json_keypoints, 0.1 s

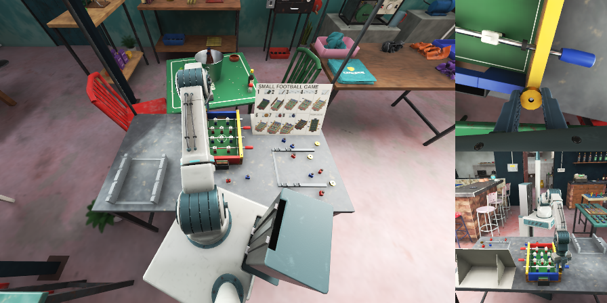R 388 -593 101, 1 0 -100, 74 67 1, 25. Base. Head -67 56. Camera -48 85 813, 21 -52 -83, -92 -39 0
{"arm": {"points": [386.8, -592.1, 220.9, 371.4, -607.8, 100.7, 404.8, -577.3, 101.0]}, "base": [0.0, 0.0, 0.000], "head": [-1.174, 0.979]}

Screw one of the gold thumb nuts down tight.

{"arm": {"points": [385.5, -593.0, 219.9, 372.1, -604.5, 100.0, 398.6, -581.3, 99.9]}, "base": [0.0, 0.0, -0.001], "head": [-1.173, 0.978]}
